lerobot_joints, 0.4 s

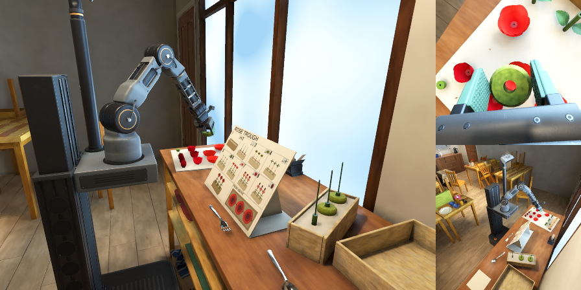R joints -32 36 108 104 10 64, 518 321 161, 44 47 -77, 73 -68 0, 57. Torso joints 577. Base. Camera 94 -1040 500, 32 90 -28, 94 -33 0
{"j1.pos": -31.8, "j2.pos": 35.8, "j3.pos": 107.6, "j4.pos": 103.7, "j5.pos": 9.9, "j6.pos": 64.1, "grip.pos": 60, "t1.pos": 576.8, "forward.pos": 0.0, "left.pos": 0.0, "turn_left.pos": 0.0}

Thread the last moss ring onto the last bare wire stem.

{"j1.pos": -20.6, "j2.pos": 19.8, "j3.pos": 119.3, "j4.pos": 77.5, "j5.pos": 11.6, "j6.pos": 89.2, "grip.pos": 50, "t1.pos": 576.8, "forward.pos": 0.0, "left.pos": 0.0, "turn_left.pos": 0.0}
